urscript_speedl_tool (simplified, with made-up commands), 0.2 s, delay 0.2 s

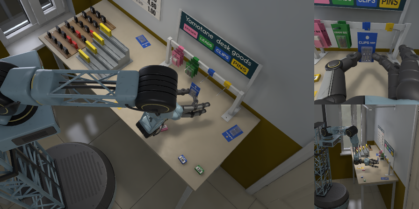R 207 1126 710, 74 11 67, 67 1 -74, 28, tips 0 -27 175, 30 98 176, 0 25 177, -30 95 176. Base. Camera 2087, 3 86 50, 100 -4 0

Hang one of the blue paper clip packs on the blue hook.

speedl(in_tool([0.016, -0.001, 0.053, 0.00, 0.00, 0.00]), a=5)
rq_move(233)
set_thumb([0.000, 0.000, 0.000])
set_index([0.000, 0.000, 0.000])
set_middle([0.000, 0.000, 0.000])
set_ring([0.000, 0.000, 0.000])
set_base([0.000, 0.000, 0.00])
